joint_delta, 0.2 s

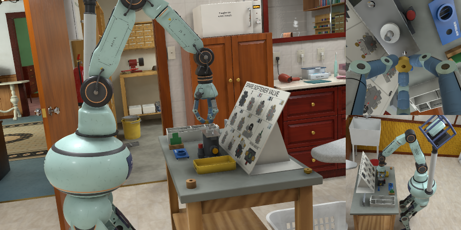R joints 1 14 119 1 39 -121, 395 -3 141, -1 1 -100, -49 87 1, 20, tips 0 -17 147, 16 10 146, -16 10 146. Torso joints 278. Base. Camera 99 -1384 449, 11 97 -19, 99 -13 -9

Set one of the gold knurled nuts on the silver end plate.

R501504503497495501485t500509496i491492495m510494495 B500500500
